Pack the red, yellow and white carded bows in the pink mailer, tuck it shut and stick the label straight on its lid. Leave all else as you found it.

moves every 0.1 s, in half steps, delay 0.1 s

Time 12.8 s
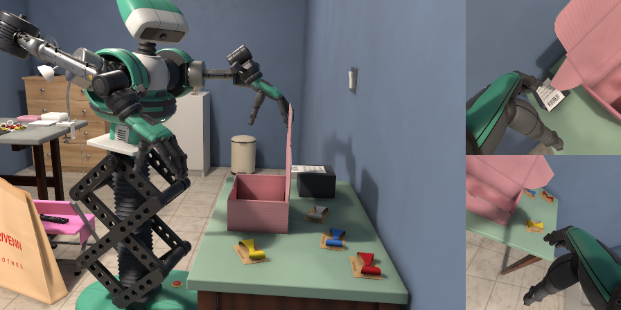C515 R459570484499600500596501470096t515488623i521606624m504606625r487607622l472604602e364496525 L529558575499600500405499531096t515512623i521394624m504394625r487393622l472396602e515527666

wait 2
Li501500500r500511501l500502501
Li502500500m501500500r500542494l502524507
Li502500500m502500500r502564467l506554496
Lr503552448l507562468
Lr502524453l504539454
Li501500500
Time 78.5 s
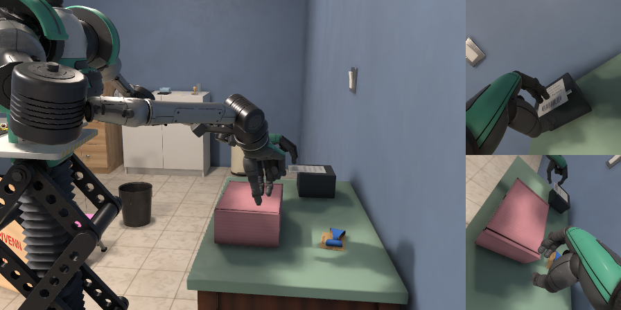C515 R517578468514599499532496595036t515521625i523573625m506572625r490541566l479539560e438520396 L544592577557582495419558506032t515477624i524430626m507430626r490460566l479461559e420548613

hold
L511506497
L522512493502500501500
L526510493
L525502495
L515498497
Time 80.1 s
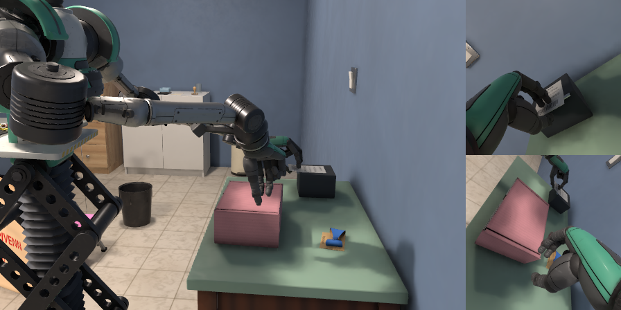C515 R517578468514599499532496595036t515521625i523573625m506572625r490541566l479539560e438520396 L549594576557582496418557507013t515469624i524441626m507441626r490460566l479461559e425549609

Lt500496500i500507499m500501499
Lt500495500i500502499
Lt500496499i499504499m499504498
Lt500492498i498506498m499506499r500499499l500499499
Lr500499498l501500498
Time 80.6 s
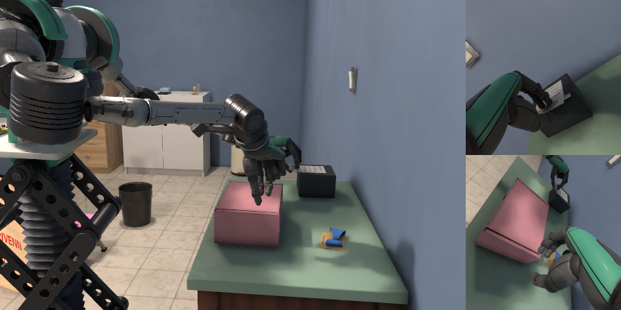C515 R517578468514599499532496595036t515521625i523573625m506572625r490541566l479539560e438520396 L549593576557582496418557507009t515467625i524444626m506442625r490460566l479461559e425549609

L500502500t501494498r500500497l501500497
Lm500505498r500500497l500500497
L500502500
L500496500t501497499m500505497r499499498
L503484499t501497499i499506498m500506497l500499499
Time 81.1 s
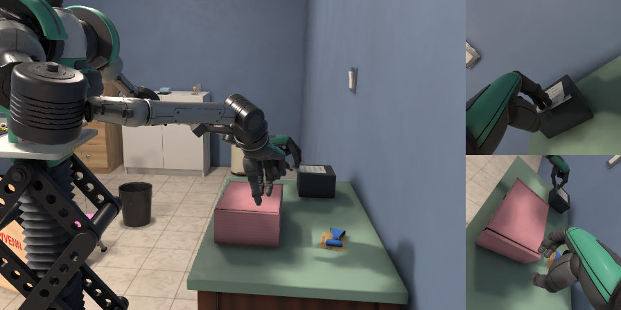C515 R517578468514599499532496595036t515521625i523573625m506572625r490541566l479539560e438520396 L549592576557582496418558507003t515463623i523446626m506445625r490460562l478461556e425549609

L507468499t501495499i499507498m500506498r500499498l501499498e512472520
L512454499t501494498r500499498e518466523
L514448498t501493498r500499498l500499498
L522446498t501491497i499505498m499504498r500499498l500499498
L529444497500502500500i499505498m499504498r500499498
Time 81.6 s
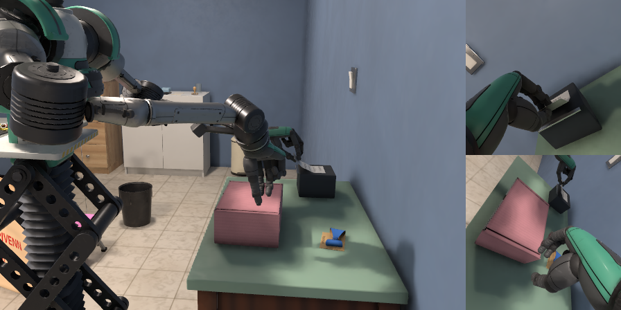C515 R517578468514599499532496595036t515521625i523573625m506572625r490541566l479539560e438520396 L553582576557582496418557507000t515461623i523450625m506449624r490458559l478459553e429542614

L533444497t500491498m499505498r500499498l500499498
L533444497
L530440498i499506498r500499498
L522442496t501491497m500506497
L504452484499500497500
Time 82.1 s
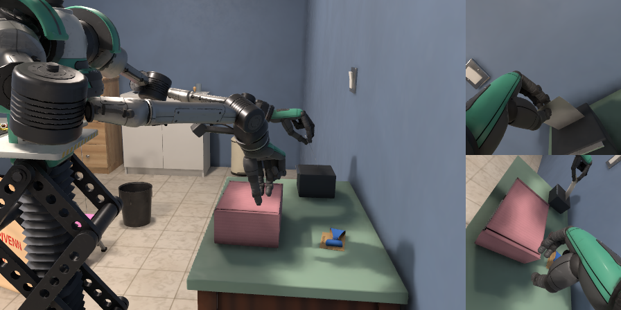C515 R517578468514599499532496595036t515521625i523573625m506572625r490541566l479539560e438520396 L561567575557582495418557507000t515461623i524450625m506449624r490457556l478458551e437534614

L483468468498500495500
L462484447497500492500e482520500
L448494426497500489500e474534493
L441500413496502487500e473546484
L438502411496502487500e471552478
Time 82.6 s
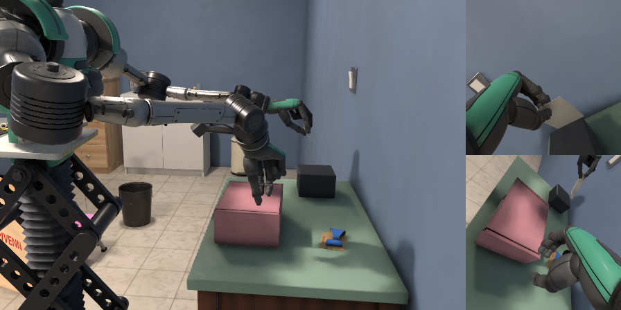C515 R517578468514599499532496595036t515521625i523573625m506572625r490541566l479539560e438520396 L553562562562578494422563506000t515461623i524450625m506450624r490457556l478458551e432540613

L438504411496500487500e472552472
L438506411496500487500e475552467
L439506410497500485500e476550460
L439508410497502485500e476550456
L439504410496502487500t500490497i498506498m499506497e477546454
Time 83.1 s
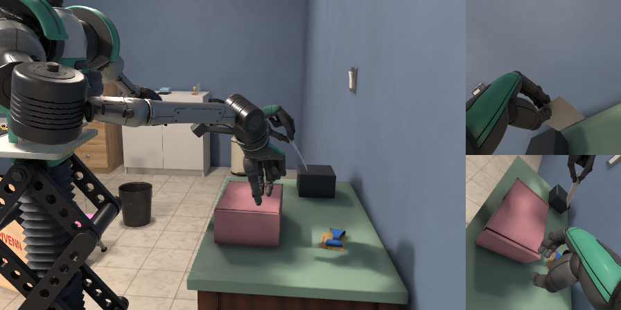C515 R517578468514599499532496595036t515521625i523573625m506572625r490541566l479539560e438520396 L535563536573568490432573504000t515461623i524450625m506450624r490457556l478458551e425553604

L439506410496500487500e477544450
L440506411496500487500e477542448
L440508415496502487500e477536448
L447510425496502487500e479530453
L456512437497502489500
